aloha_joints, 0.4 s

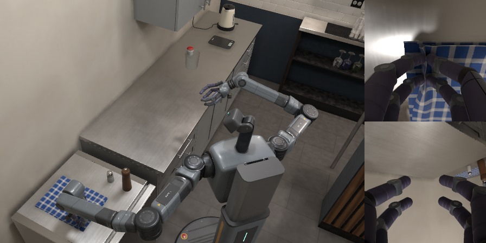R joints 90 66 -74 119 120 -53 -116, 622 -58 1154, 21 79 -57, -97 26 0, 49, tips 22 -34 176, 22 34 176, -22 34 176, -22 -34 176. L joints 90 133 -100 87 -89 80 -2, 161 791 873, 0 0 -100, 71 71 0, 0, tips 22 9 176, 22 -9 177, -22 -9 178, -22 10 177. Torso joints 607. Camera -801 677 2449, 67 -28 -69, -33 -94 7
[1.566, 2.329, -1.746, 1.512, -1.559, 1.393, -0.031, 0.00, 0.022, 0.009, 0.176, 0.022, -0.009, 0.177, -0.022, -0.009, 0.178, -0.022, 0.010, 0.177, 1.564, 1.155, -1.289, 2.069, 2.091, -0.926, -2.033, 0.32, 0.022, -0.034, 0.176, 0.022, 0.034, 0.176, -0.022, 0.034, 0.176, -0.022, -0.034, 0.176, 0.607]

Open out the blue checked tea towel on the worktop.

[1.558, 2.331, -1.731, 1.515, -1.555, 1.402, -0.030, 0.00, 0.022, -0.021, 0.159, 0.022, 0.035, 0.148, -0.022, 0.037, 0.148, -0.022, -0.035, 0.148, 1.564, 1.155, -1.289, 2.069, 2.091, -0.926, -2.033, 0.32, 0.022, -0.034, 0.176, 0.022, 0.034, 0.176, -0.022, 0.034, 0.176, -0.022, -0.034, 0.176, 0.607]
